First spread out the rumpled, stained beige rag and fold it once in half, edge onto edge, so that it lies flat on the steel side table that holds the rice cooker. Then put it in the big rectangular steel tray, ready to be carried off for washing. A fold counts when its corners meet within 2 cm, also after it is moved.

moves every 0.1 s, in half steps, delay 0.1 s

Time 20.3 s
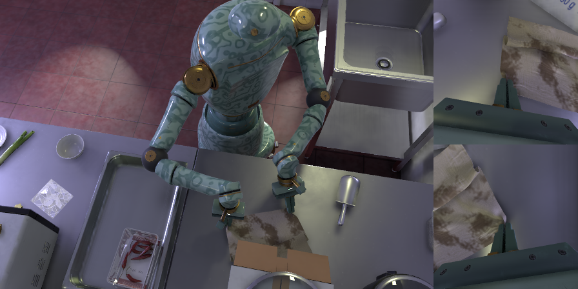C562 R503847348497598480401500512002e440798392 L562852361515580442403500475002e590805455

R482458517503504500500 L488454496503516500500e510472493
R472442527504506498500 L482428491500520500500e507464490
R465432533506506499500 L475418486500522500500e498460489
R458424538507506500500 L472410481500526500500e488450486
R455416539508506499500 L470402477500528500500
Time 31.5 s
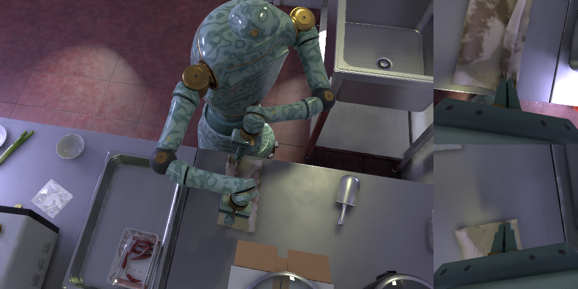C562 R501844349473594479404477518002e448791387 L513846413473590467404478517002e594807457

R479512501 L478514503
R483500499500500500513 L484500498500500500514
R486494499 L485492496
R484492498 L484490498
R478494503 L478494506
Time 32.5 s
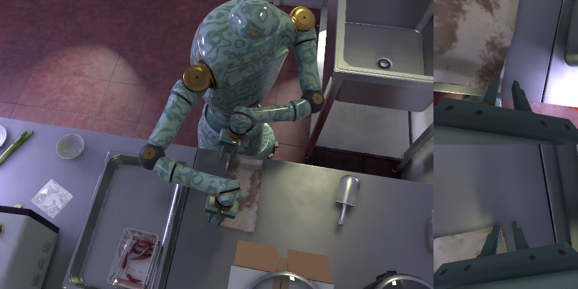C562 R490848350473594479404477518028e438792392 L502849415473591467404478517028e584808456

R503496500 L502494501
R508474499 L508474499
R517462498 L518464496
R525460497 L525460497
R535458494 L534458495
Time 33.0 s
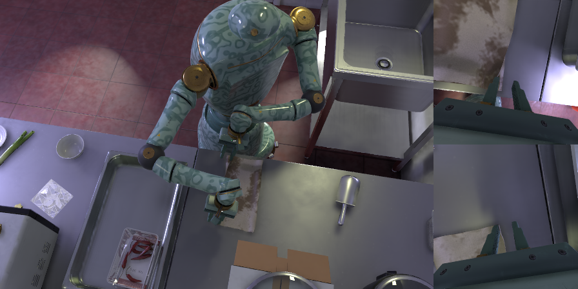C562 R490845350473594479404477518028e438791391 L502846415473591467404478517028e586806455

R538458493 L538460493
R524474495 L525474497
R508492499
hold
hold
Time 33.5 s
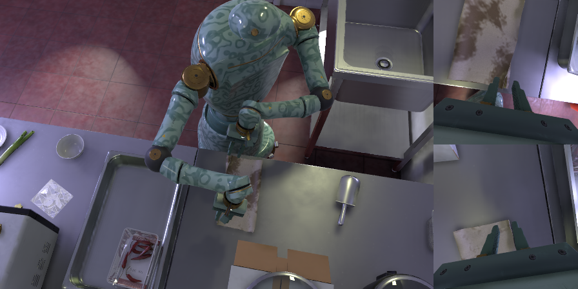C562 R497837349473594479404477518028e444788388 L509839414473590467404477517028e592802455

hold
L500498500
hold
R502500501
hold
hold
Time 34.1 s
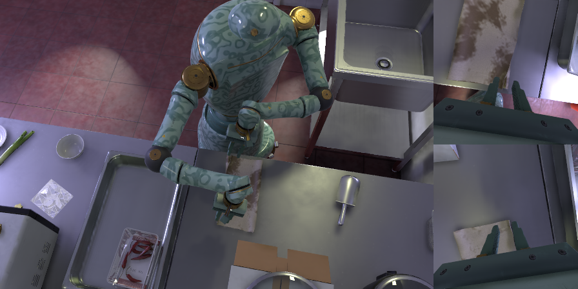C562 R497837349473594479404477518028e444788388 L509839414473591467404478517028e591802455

hold
R504500501504484498503 L488514506491506488504
R509502502507470498504 L477528507485510476508
R509502502508464499500 L472534507485512473500
R512500501510462500500 L478536506487510478500
R513502503510462500500 L486534505491506486500
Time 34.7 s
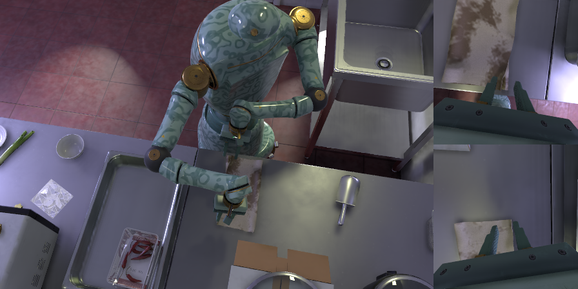C562 R499838349478595479403477500032e444790388 L505844415483591462403492524036e585801453

R512502501510464497504 L494530505495502494500
R509502502510464497500 L498528503e495524506
R510502503508464499500 L499526502500500500491
R510500503508462499500 L506518499
R510502503510462497503 L508508499500500500482
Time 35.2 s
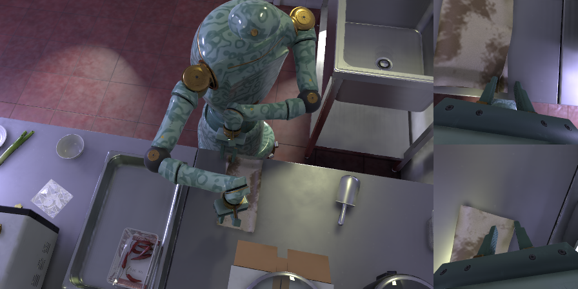C562 R502838349486597481409480465036e443791389 L503852415488590458404500527036e580805454

R509504502511464498500 L510508497
R509502502510464500500 L508508499502500501491
R510500503508464499500 L511508498
R510502503508464499504 L510508497501500498495
R510502503510464497500 L510508497501500498500
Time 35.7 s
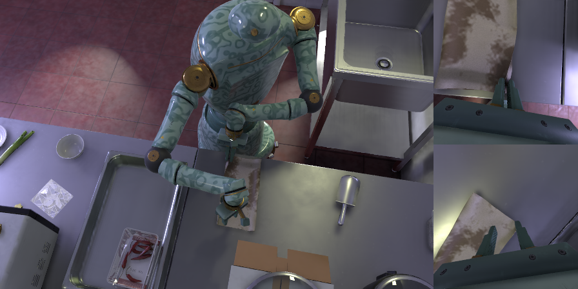C562 R505839350493599486426485434039e443793389 L505852415487590457404500528007e582805454

R510502503511462498500 L510508497
R510502503510462500500 L510508497
R510502503508464499503
R509502502508464499500
R509502502508464499500
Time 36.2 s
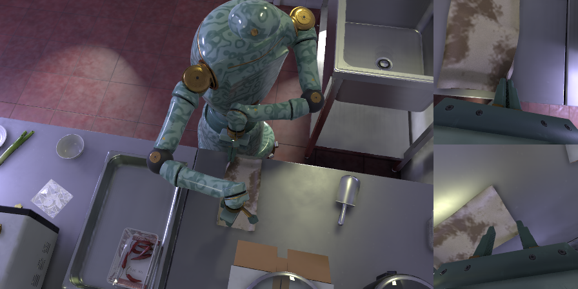C562 R507840351498600493453493412046e445795389 L506852415488590457404500528003e584805454

R510502503511464498500
R510500503508466499500
R506500502506478499500
R502500501503492500503
R500500500500500500500
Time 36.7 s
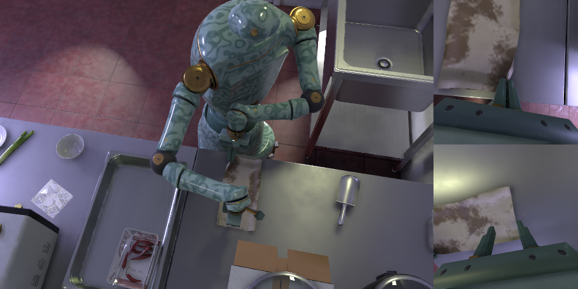C562 R510840352500600500482500402046e448796388 L506852415488590457404500528003e584805454

hold
hold
hold
L503506500500500500510
L503504500500500500521
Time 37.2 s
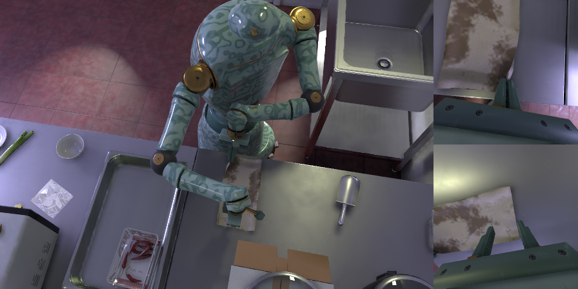C562 R510840352500600500482500402049e448796388 L506852415488590457404500528005e584805454

hold
L501498498
L502478497
L502454494
L502438494
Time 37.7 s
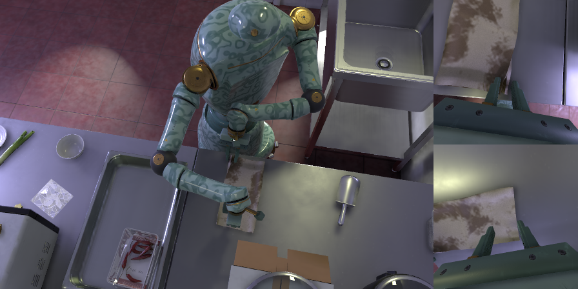C562 R510840351500600500482500402049e448796388 L507850414488590457404500528024e584804454

L501442496
L502464497
L501486498
hold
hold
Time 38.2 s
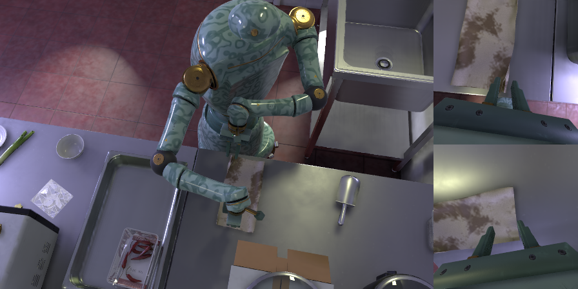C562 R510840351500600500482500402049e448796388 L507839413488590458404500528024e585797452

hold
hold
L502500501
L503500500
hold
L500500500
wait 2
R494500501498516499497 L500502503
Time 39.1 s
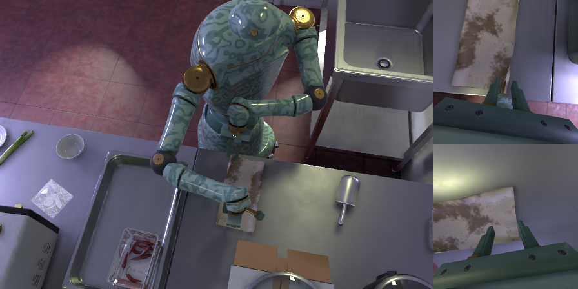C562 R510840351500600500482500402049e448796388 L508839413488590457404500528024e585797452

R489502502497532498495 L500504503
R486502502494538498500 L502506504
R486502502494538498497 L502506504501502498500
R486502502497538498500 L502506504
R487502500497538498500 L502506504
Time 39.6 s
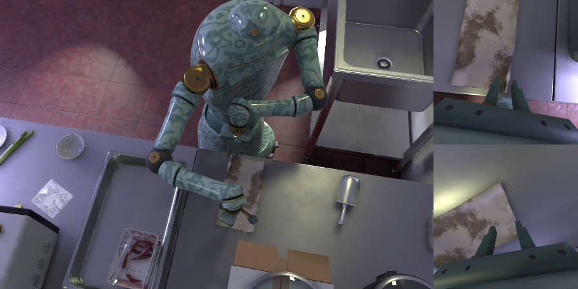C562 R507841351501600496454497411041e444795389 L508841413488590458404500528024e585798452

R487504500495538496500 L502506504
R487504500495538496496 L502506504499502502497
R486502502497538498500 L500506503
R489500502497538498500 L502504501
R487502500494538498500 L503504502
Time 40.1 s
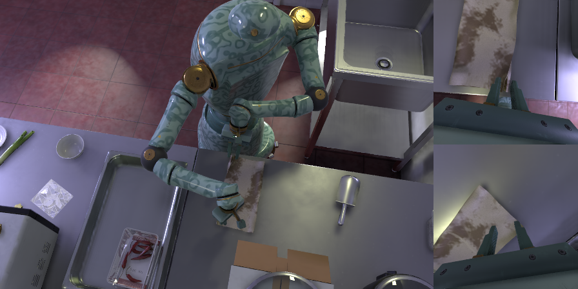C562 R503842351502600493426497433037e440794391 L508843414487590458404500529021e586799453

R487502500494538498496 L502504504
R487502500497536498500 L502506504
R487502500497538498500 L500506503500502500500
R488502503497538498500 L500506503
R486502502495538496495 L502504504
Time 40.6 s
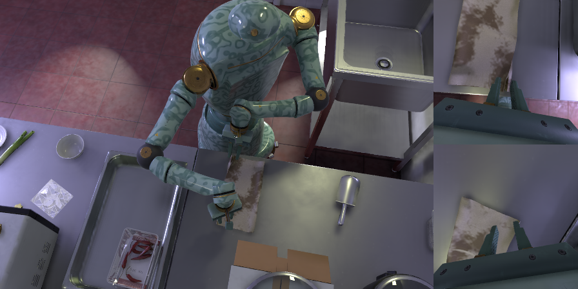C562 R500843351501599489408496460033e436793393 L509844414487590458405500530021e587800453

R486502502494538498500 L502504504
R486502502496538499500 L502506504500502500497
R487500500497538498500 L502506504500502500497
R487502500495536496495 L502506504
R484502501495538496500 L500506503
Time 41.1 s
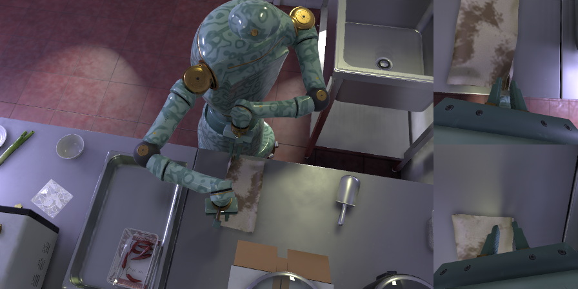C562 R496844351498599485400498499022e433792394 L510846415486590458405500531018e588801454

R486502502496536499500 L500506503
R492500501497522500500
L502500501
hold
hold
R499510502 L500508500
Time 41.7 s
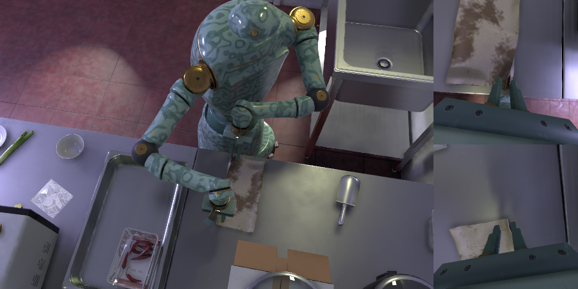C562 R494844351496598483402499519023e432791395 L510847415486590458405500531018e588802454

R499522502 L499518502
R499528502 L499522502
R499526502500500500493 L502522501500500500494
R502514501 L502512501
R502504501500500500494 L499504502500500500490
